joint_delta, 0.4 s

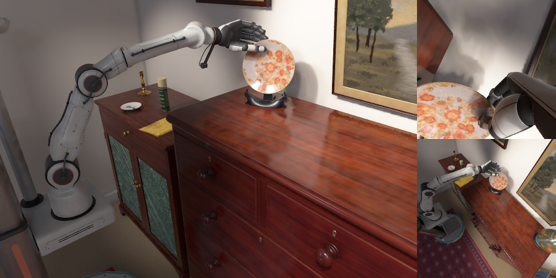R joints 14 22 58 1 23 -91, 875 -237 1440, 63 -73 -26, 77 64 4, 0, tips 22 57 176, 30 77 178, 5 74 176, -18 71 172, -39 75 155. Torso joints 516. Camera -141 -1214 1753, 53 72 -46, 79 -61 -6

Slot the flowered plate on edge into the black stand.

R501491528516477493500t498519493i499486494m501493496r501499500l500500500
